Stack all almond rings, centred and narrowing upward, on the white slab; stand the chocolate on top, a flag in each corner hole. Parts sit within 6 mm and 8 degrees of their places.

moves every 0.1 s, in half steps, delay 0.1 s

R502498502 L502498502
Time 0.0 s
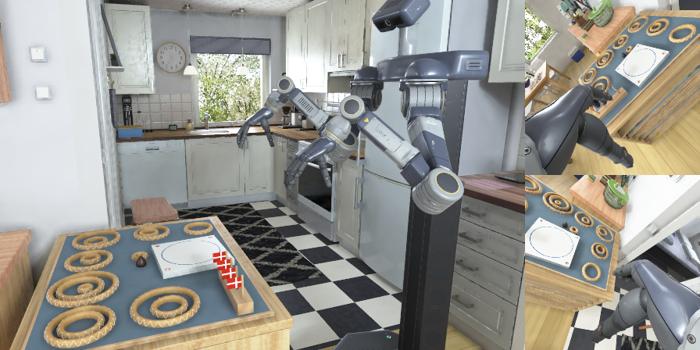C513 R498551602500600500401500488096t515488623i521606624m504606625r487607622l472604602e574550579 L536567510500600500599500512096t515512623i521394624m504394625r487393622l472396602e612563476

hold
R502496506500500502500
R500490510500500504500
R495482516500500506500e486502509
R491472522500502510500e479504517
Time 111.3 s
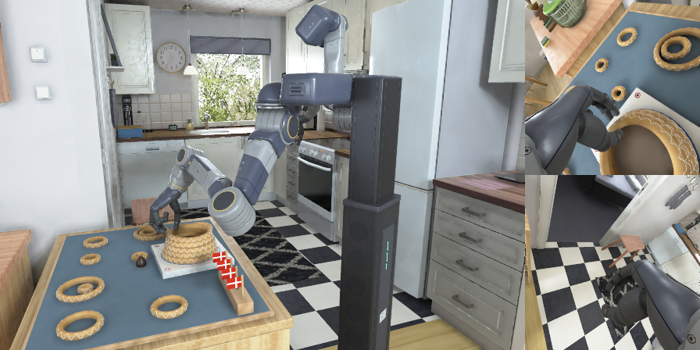C513 R542563692499600500413499549023t515528624i524566625m506565625r490540566l478539560e632540653 L430606532515599501599485507022t515472624i524434625m506435625r490460566l478461560e486572466

L502462498500500510500
L504476498500500510500
L502488498
hold
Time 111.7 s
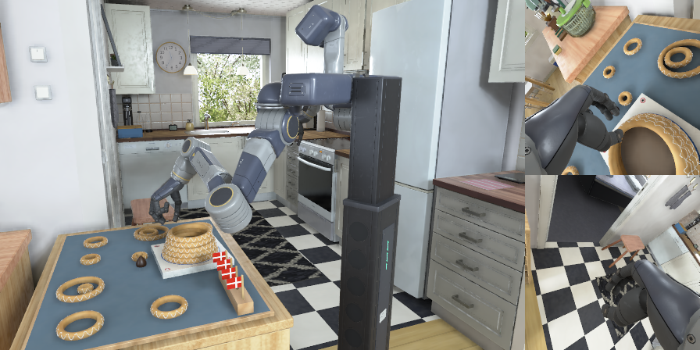C513 R542563692499600500413499549023t515528624i524566625m506565625r490540566l478539560e632540653 L430599532508600500599492507022t515472624i524434625m506435625r490460566l478461560e484570465

hold
B500500501
B503497508
B509493523
B515488539
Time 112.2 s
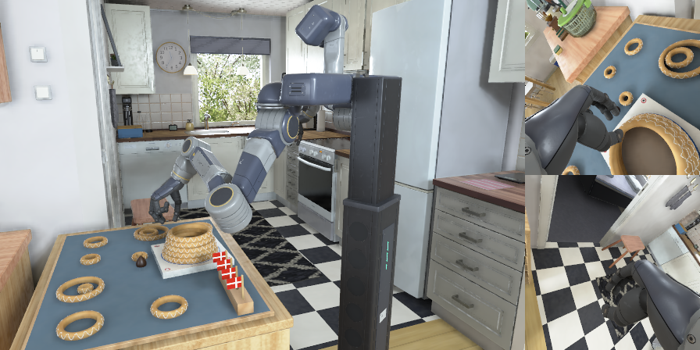C513 R541563692499600500413499549023t515528624i524566625m506565625r490540566l478539560e631540654 L430599532508600500599492508022t515472624i524434625m506435625r490460566l478461560e484569465

B519484551
B523481560
B526480566
B527480568
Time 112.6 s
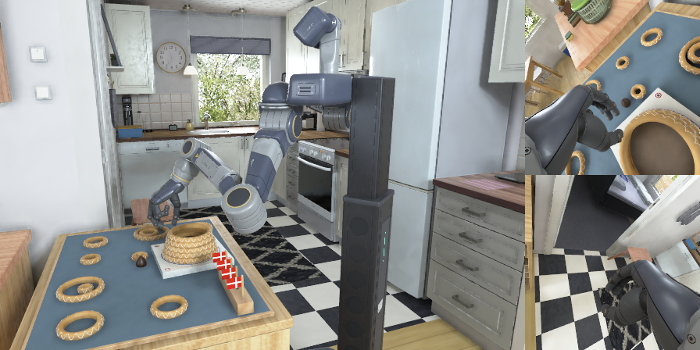C513 R516563697499600500406499535023t515528624i524566625m506565625r490540566l478539559e612540673 L432599522508600502597492523022t515472624i524434625m506435625r490460566l478461560e495569464

B525481565
B522483559
B518485549
B514489536
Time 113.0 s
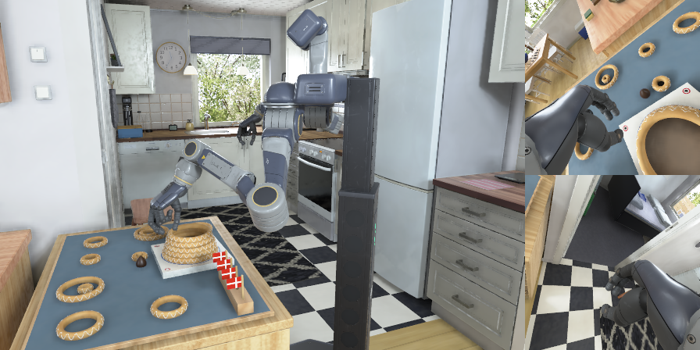C513 R487563699500600500402500517023t515528624i524566625m506565625r490540566l478539559e582540694 L435599511508600503591492540022t515472624i524434625m506435625r490460566l478461560e509569466

B508494521
hold
hold
hold
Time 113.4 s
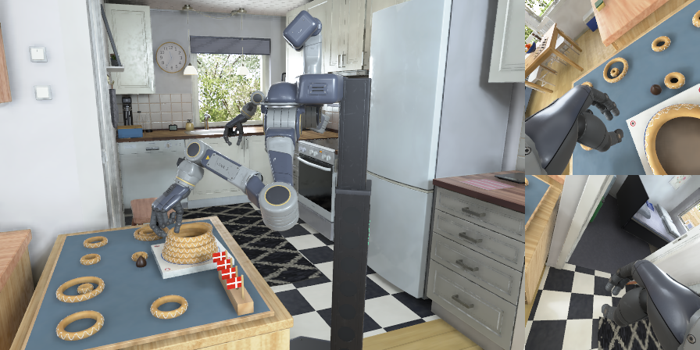C513 R471563698500600500400500508023t515528624i524566625m506565625r490540566l478539559e570540699 L437599505507600504587492548022t515472624i524434625m506435625r490460566l478461560e515570467

hold
hold
L494500512500506500500
L489498526500512500500
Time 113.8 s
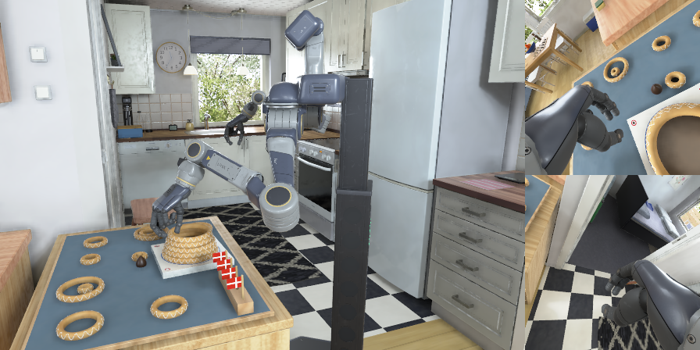C513 R472563697499600500400499508023t515528624i524566625m506565625r490540566l478539559e570540699 L438599505507600504587492548022t515472624i524434625m506435625r490460566l478461560e514569467

L482498543500522504500
L474498559500530506500
L469498569500534506500
L467498571500536506500e450492506
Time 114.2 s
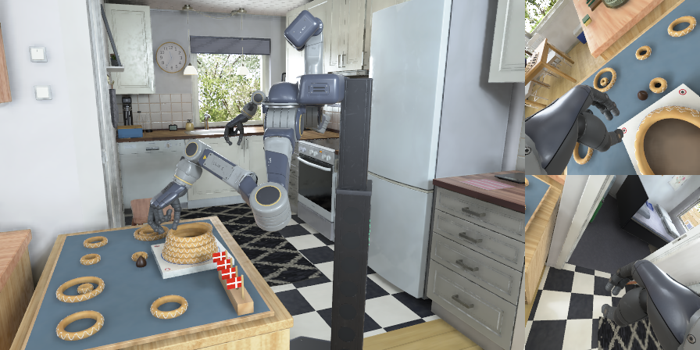C513 R472563697499600500400499508023t515528624i524566625m506565625r490540566l478539559e570540699 L433599514506600503594494534022t515472624i524434625m506435625r490460566l478461560e508569468

L467498569500536506500e450488508
L469500569500536506500e449490512
R504498498 L469502571500536506500
L469504571500536506500
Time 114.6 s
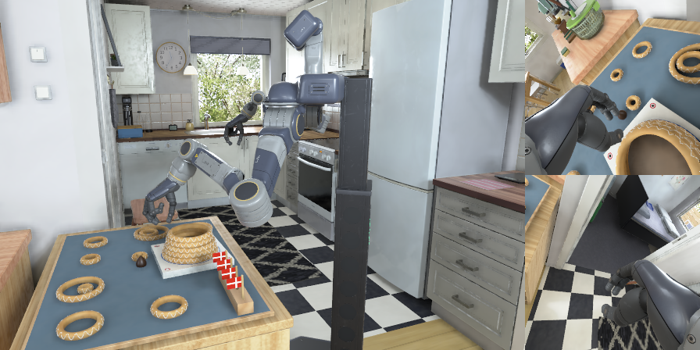C513 R472563697499600500400499508023t515528624i524566625m506565625r490540566l478539559e570540699 L425599530503600501600497507022t515472624i524434625m506435625r490460566l478461560e496567470

L467512569500536504500
L467520569500534502500
L467524569500534500500e449490526
L467524569502536500500e451488526
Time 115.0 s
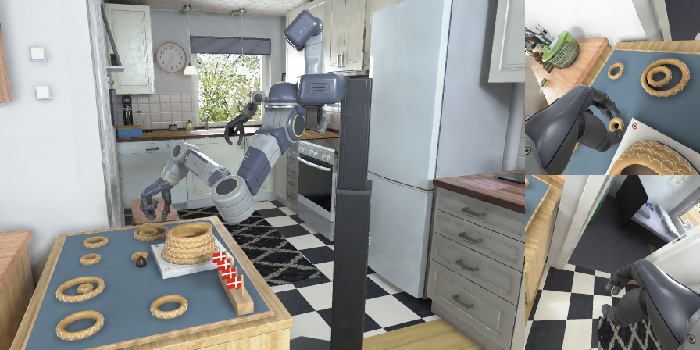C513 R472563697499600500400499508023t515528624i524566625m506565625r490540566l478539559e571540699 L418602546500600499598500479022t515472624i524434625m506435625r490460566l478461560e485566475

L467526569502536502500e455492530
L469526569502536502500
L469528569502536500500
L467528569500534500500
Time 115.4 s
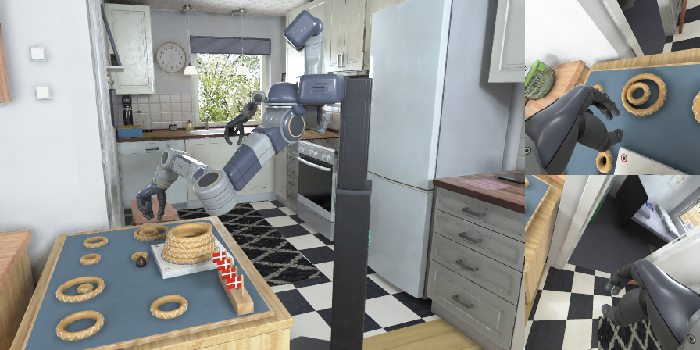C513 R472563697499600500400499508023t515528624i524566625m506565625r490540566l478539559e571540699 L410607562500600500588500453022t515472624i524434625m506435625r490460566l478461560e474564482

L467528569500534502500
L467528567502536502500
L467530567502536500500
L467530567502534500500
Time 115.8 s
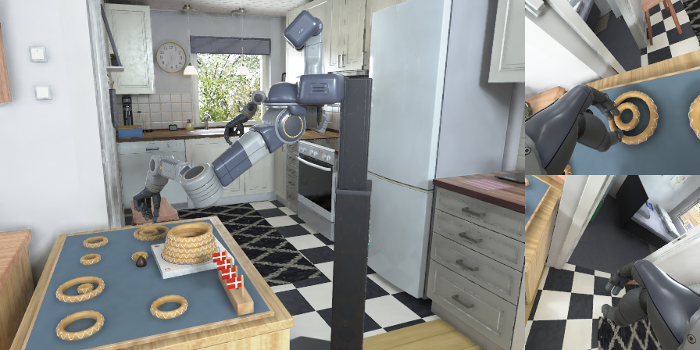C513 R472563697499600500400499508023t515528624i524566625m506565625r490540566l478539559e571540699 L404613576500600499574499433022t515472624i524434625m506435625r490460566l478461560e464562494

L467528567502534502500
L470526561502532502500
L478520545500524502500e478492563
L489512528500516502500
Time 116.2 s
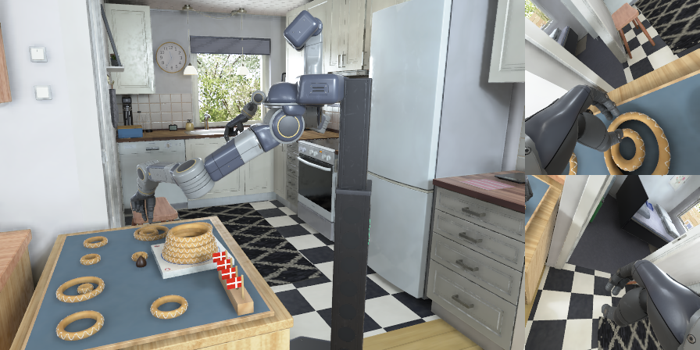C513 R472563697499600500400499508023t515528624i524566625m506565625r490540566l478539559e571540699 L395621593500600500552500414022t515472624i524434625m506435625r490460566l478461560e456561510

L496506512
hold
hold
hold
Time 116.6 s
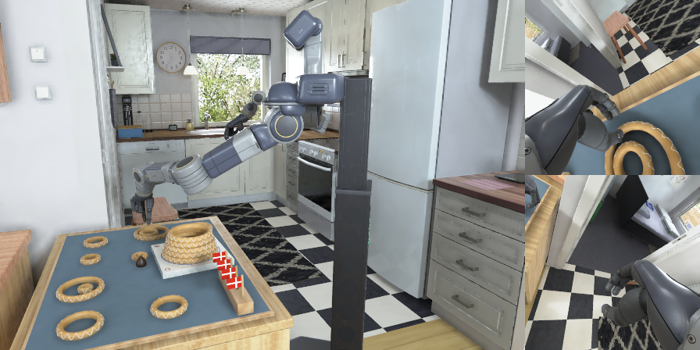C513 R472563697499600500400499508023t515528624i524566625m506565625r490540566l478539559e571540699 L393623598500600500545500411022t515472624i524434625m506435625r490460566l478461560e454560516

hold
hold
L502508498
L502516496500500498500
L502520498
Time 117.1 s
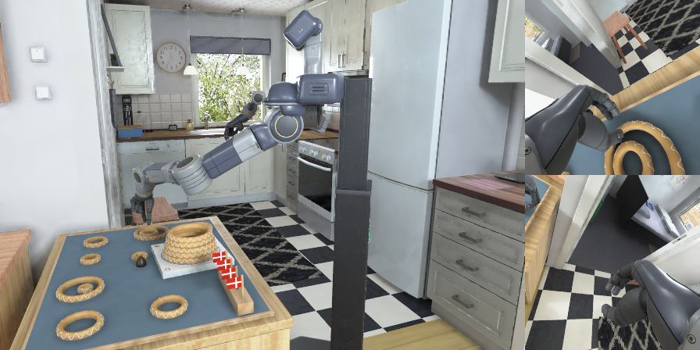C513 R472563697499600500400499508023t515528624i524566625m506565625r490540566l478539559e571540699 L393624597500600500545500411022t515472624i524434625m506435625r490460566l478461560e455561516

L502518498
L502516498
L502514498
hold
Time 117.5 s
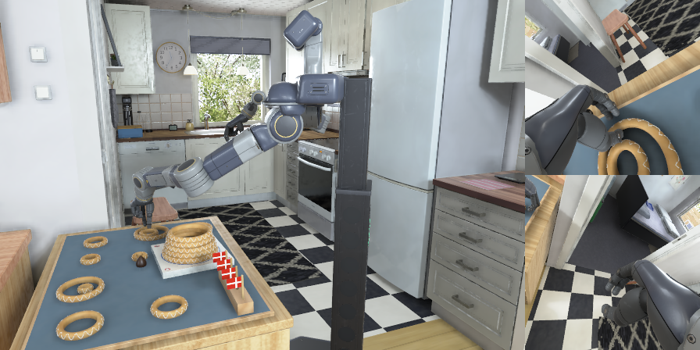C513 R472563697499600500400499508023t515528624i524566625m506565625r490540566l478539559e571540699 L394628597501600500545499411022t515472624i524434625m506435625r490460566l478461560e455563517

hold
Lt500496500i500504500m500503500
Lt500495500m500504500
Li500504500
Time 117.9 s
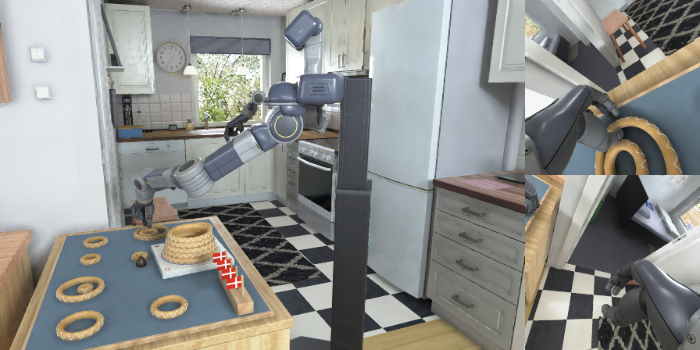C513 R472563697499600500400499508023t515528624i524566625m506565625r490540566l478539559e571540699 L394629597501600500545499411022t515472624i524435625m506435625r490460566l478461560e456563518

Lt500495500i500505500m500504500
Lt500496500m500504500
Lt500495500i500505500m500504500
L502500498t501496499i500502500m500501500
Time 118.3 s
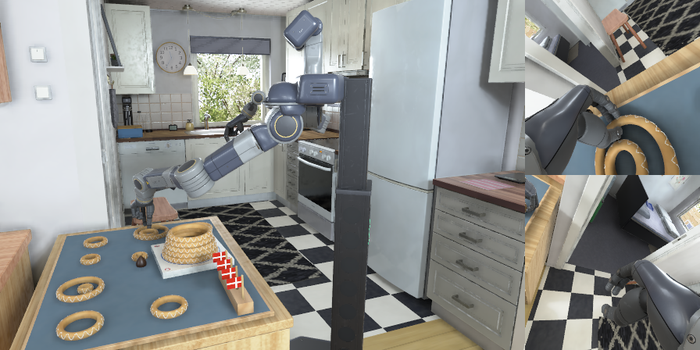C513 R472563697499600500400499508023t515528624i524566625m506565625r490540566l478539559e571540699 L394629597501600500545499411012t515467625i524441626m506440625r490460566l478461560e456563518

Lt501487496i499505498m499504498r500500498l501500498
Lt502479492i498509496m499508496r500500497
Lt503477490i498511495m499510495l501499497
Lt503477491i498512496m500511495r500500497
Lr500500497l501500498
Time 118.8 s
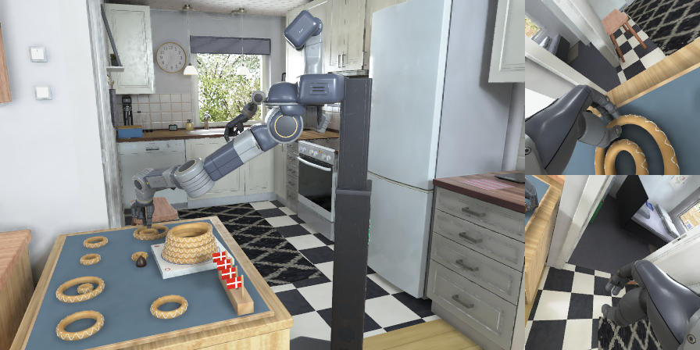C513 R472563697499600500400499508023t515528624i524566625m506565625r490540566l478539559e571540699 L394629597501600500545499411008t515464624i524442625m506441625r490460563l479460557e456563518

Lr500500497l500500498
L502496498r500500497l500500498
L502492498
L500486498r500499497l500499498
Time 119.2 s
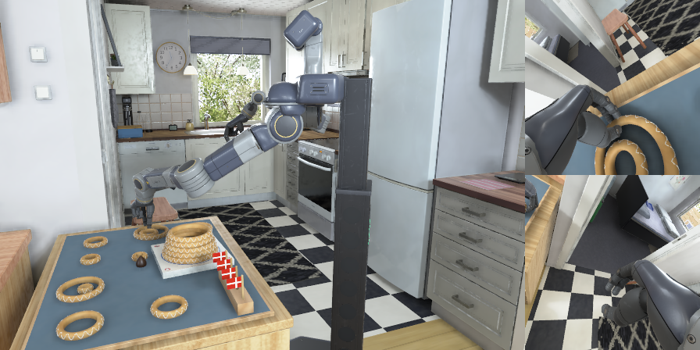C513 R472563697499600500400499508023t515528624i524566625m506565625r490540566l478539559e571540699 L394629597501600500545499411008t515465624i524442626m507441625r490460560l479460554e456563518

L502480498
L502474496
L502468496r500499498l500499498
L502462496
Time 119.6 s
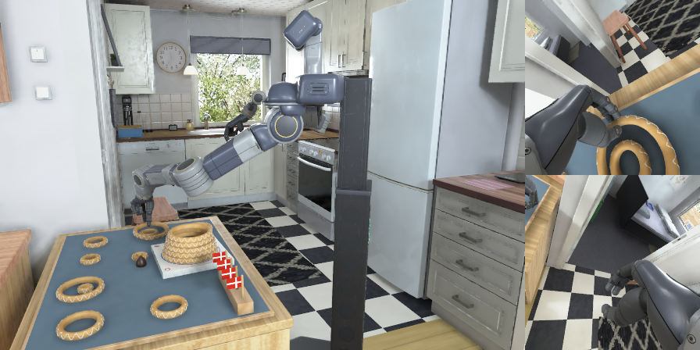C513 R472563697499600500400499508023t515528624i524566625m506565625r490540566l478539560e571540699 L394624597501600500546499411008t515465624i524443625m507442625r490459558l478459553e455562516

L506458494e493480486
L519448475500496500500r499498499e500478458
L536436455500492500500e509478432
L546432442502488500500
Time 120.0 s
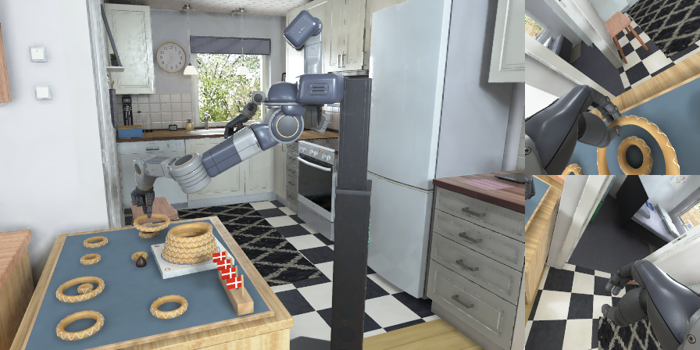C513 R472563697499600500400499508023t515528624i524566625m506565625r490540566l478539560e571540699 L396614594500600500547500412008t515465624i524443625m507442625r490457556l478458551e454558511

L549436436500488498500
L551438436500488498500
L551440436500486498500
L551442434498486498500e535480435
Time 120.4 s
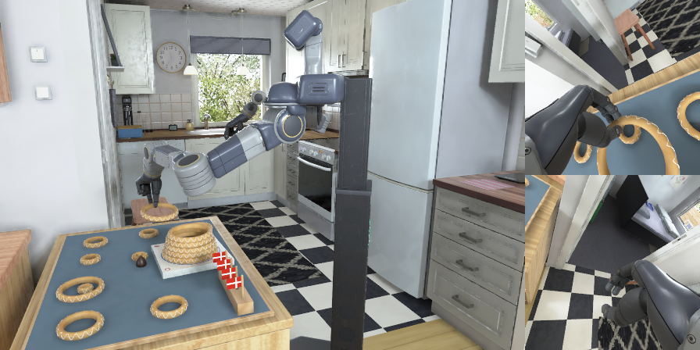C513 R472563697499600500400499508023t515528624i524566625m506565625r490540566l478539559e571540699 L407600580500600501556501417008t515465624i524443625m507442625r489457556l478458551e460555493

L553448432498486498500e541480436
L559468426500486498500e555494436
L561488422500484500500e569506437
L561504420500484500500e578514443
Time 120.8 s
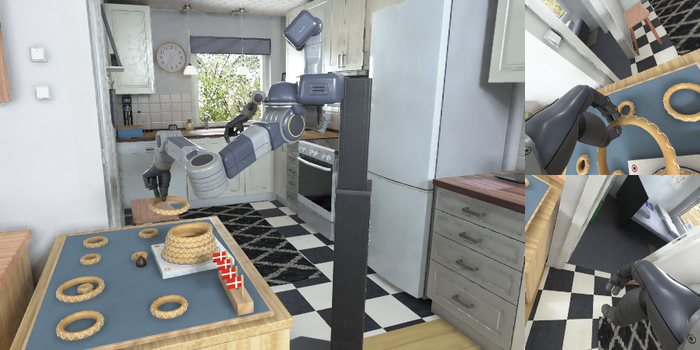C513 R472563697499600500400499508023t515528624i524566625m506565625r490540566l478539559e571540699 L419591564500600501565500424008t515465624i524443625m507442625r489457556l478458551e470552478

L561512422500484498500e586518449
L557518430500486498500e586518459
L548520440498488498500e579514467
L534516457498492498500
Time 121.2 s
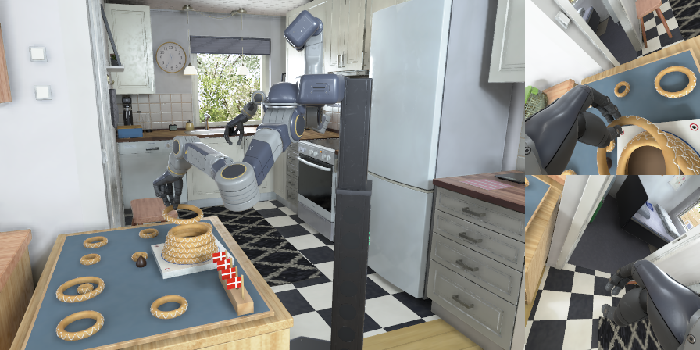C513 R472563697499600500400499508023t515528624i524566625m506565625r490540566l478539559e571540699 L431594548500600501573501432008t515465624i524443625m507442625r489457556l478458551e490556466

L519508475498494500500
L508504488
L504500496
hold
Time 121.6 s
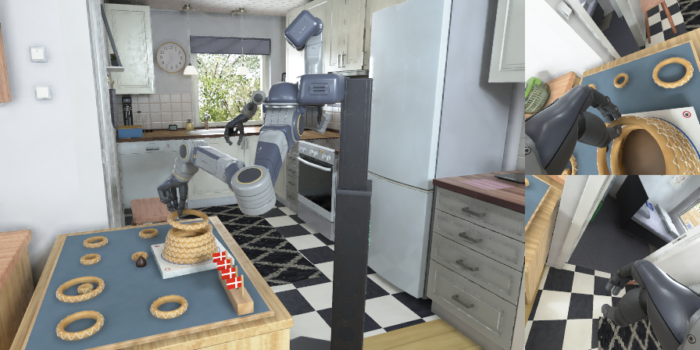C513 R472563697499600500400499508023t515528624i524566625m506565625r490540566l478539559e570540699 L435596543500600500576500435008t515465624i524443625m507442625r489457556l478458551e499558463

hold
L500510500496500496500
L498520500492500492500
L498530500490500488500
L500536500491500486500
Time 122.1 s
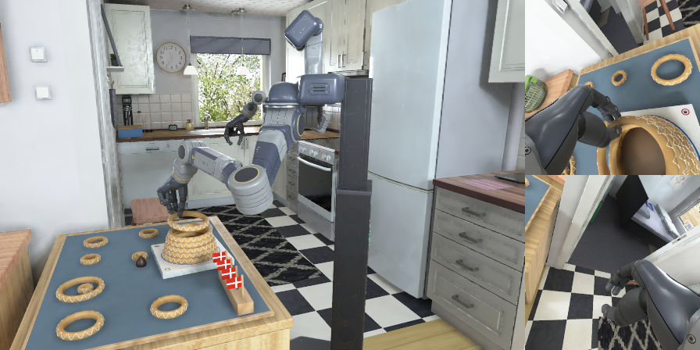C513 R472563697499600500400499508023t515528624i524566625m506565625r490540566l478539559e570540699 L435598543503600497576496435008t515465624i524443625m507442625r489457556l478458551e497557464

L502528500492500490500
L502518498t503483494i498509497m499507497
L504510498t501494498i499503499m500503499
Lt500501500i500499500m500499500
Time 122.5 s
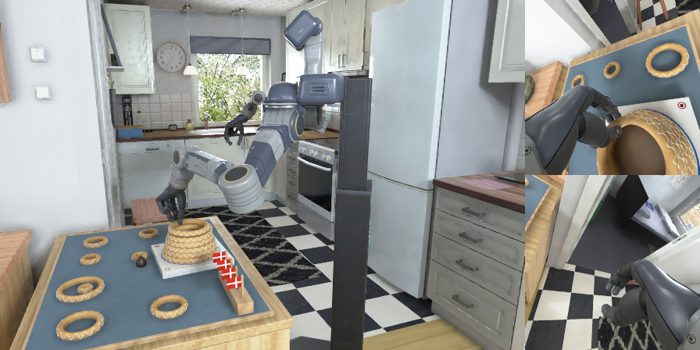C513 R472563697499600500400499508023t515528624i524566625m506565625r490540566l478539559e570540699 L435605543511599492575487436008t515465624i524443625m507442625r489457556l478458551e493558465

Lt500502500i500498500m500498500
L500498498t500503500i500497500m500497500
Lt500504500i500496500m500496500
Lt500505500i500494500m500495500r500502504l501502504
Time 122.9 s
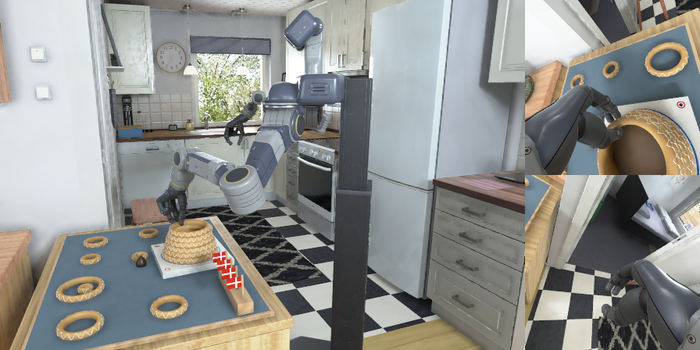C513 R472563697499600500400499508023t515528624i524566625m506565625r490540566l478539559e571540699 L435605543511599492575487436013t515468624i524440626m507439625r489457556l478458551e493558465

Lt500503500l500501503
Lr500502507l501502506
Lr500500504l500500503
Lr500500504l500500503
